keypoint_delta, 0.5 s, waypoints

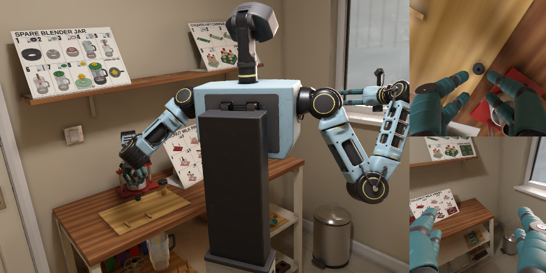R 539 247 1169, -23 20 95, 97 9 22, 112, tips 19 -66 131, 19 66 131, -19 66 131, -19 -66 131. L -383 622 1406, 0 100 0, -93 0 38, 25, tips 19 21 131, 19 -20 131, -19 -20 131, -19 21 131. Base. Camera 1588, -2 29 96, 100 8 0

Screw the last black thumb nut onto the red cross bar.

R500500500500500500500500500 L497554502508501496492501503t500496499i500504500m500505499r500495500 B500500500
